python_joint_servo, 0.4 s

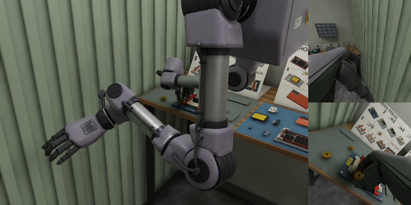R joints 10 -5 68 -42 -82 98, 454 -336 913, 0 0 -100, 1 -100 0, 23, tips 13 27 124, 22 65 125, 5 65 125, -12 43 56, -28 40 51. L joints -17 15 126 140 76 -78, 414 364 1063, 59 17 -78, -6 -96 -26, 96, tips 15 12 123, 26 -105 124, 5 -106 125, -16 -106 122, -40 -102 103. Torso joints 671. Base. Camera -291 846 1630, 54 -70 -47, -79 -61 -1
right.servo_j([0.183, -0.082, 1.188, -0.733, -1.426, 1.708])
right.gripper.move(0.023)
right.move_thumb(0.013, 0.027, 0.124)
right.move_index(0.022, 0.065, 0.125)
right.move_middle(0.005, 0.065, 0.125)
right.move_ring(-0.012, 0.043, 0.056)
right.move_little(-0.028, 0.040, 0.051)
left.servo_j([-0.303, 0.256, 2.190, 2.448, 1.332, -1.369])
left.gripper.move(0.096)
left.move_thumb(0.015, 0.012, 0.123)
left.move_index(0.026, -0.105, 0.124)
left.move_middle(0.005, -0.106, 0.125)
left.move_ring(-0.016, -0.106, 0.122)
left.move_little(-0.040, -0.102, 0.103)
torso.move(0.671)
base.move(0.000, 0.000, 0.000)

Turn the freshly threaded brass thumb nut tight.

right.servo_j([0.138, -0.078, 1.245, -0.735, -1.348, 1.585])
right.gripper.move(0.038)
right.move_thumb(0.015, 0.021, 0.124)
right.move_index(0.023, 0.073, 0.125)
right.move_middle(0.005, 0.073, 0.125)
right.move_ring(-0.012, 0.042, 0.061)
right.move_little(-0.027, 0.037, 0.057)
